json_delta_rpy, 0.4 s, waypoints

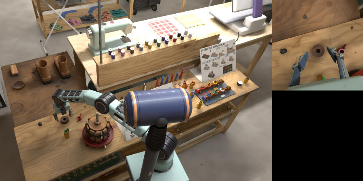R 602 449 53, 20 2 -98, 17 -99 1, 78. Base. Camera -443 394 1378, 63 -28 -72, -33 -94 8

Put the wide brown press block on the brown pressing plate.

{"arm": {"position": {"x": 0.7, "y": 0.1, "z": -8.8}, "rotation": {"roll": 0.1, "pitch": -0.1, "yaw": 0.0}, "grip": 0.53}, "base": {"forward": -0.1, "left": 0.1, "turn_left": 0.0}}
